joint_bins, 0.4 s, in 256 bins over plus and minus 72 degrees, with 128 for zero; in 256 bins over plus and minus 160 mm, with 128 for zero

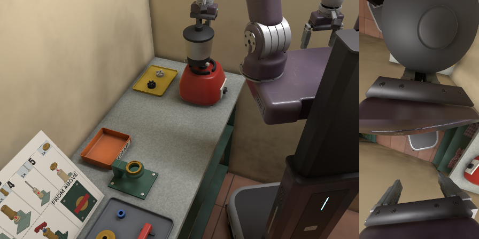R joints -29 -3 23 139 0 22 29, 245 -86 280, 0 0 -100, 0 100 0, 94. L joints 15 25 17 102 -8 42 -33, 410 305 266, -12 6 -99, 40 91 1, 22. Torso joints 823. Base. Camera -675 501 899, 71 -6 -71, -12 -99 -4

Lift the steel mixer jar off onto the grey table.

128 128 128 128 128 128 128 255 153 122 131 136 126 123 127 0 128 128 128 128
